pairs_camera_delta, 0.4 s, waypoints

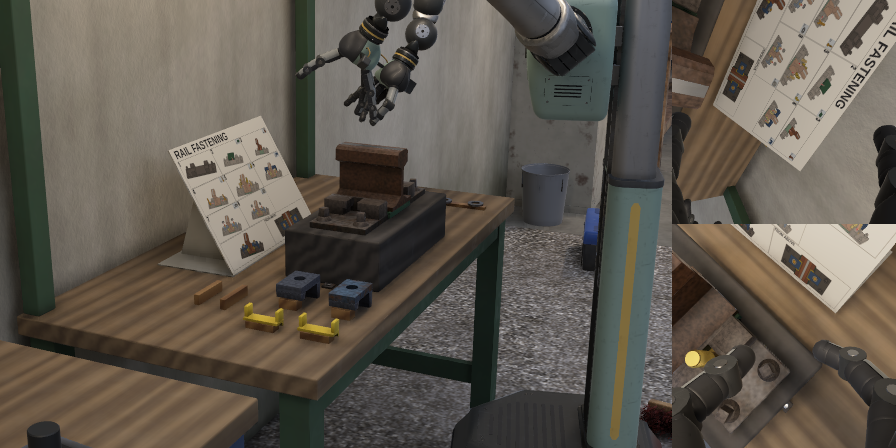R 80 -255 2391, -53 85 -1, -39 -24 89, 41, tips 0 -30 145, 23 101 130, 0 28 147, -23 103 129. L -9 -289 2179, -55 73 40, -84 -49 -24, 126, tips 0 75 145, 23 -102 129, 0 -74 147, -23 -103 129. Base. Camera 752, 0 -95 -30

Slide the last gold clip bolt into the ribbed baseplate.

R: position x=-113 y=-32 z=+88 rotation rx=+1.1 ry=+14.4 rz=+1.9 grip=-3 thumb thumb_x=+0 thumb_y=+1 thumb_z=+0 index index_x=+0 index_y=+1 index_z=-1 middle middle_x=+0 middle_y=-2 middle_z=-1 ring ring_x=+0 ring_y=+0 ring_z=+0 | L: position x=+0 y=+0 z=+0 thumb thumb_x=+0 thumb_y=+0 thumb_z=+0 index index_x=+0 index_y=+0 index_z=+0 middle middle_x=+0 middle_y=+0 middle_z=+0 ring ring_x=+0 ring_y=+0 ring_z=+0 | base forward=+0 left=+0 turn_left=+0.0
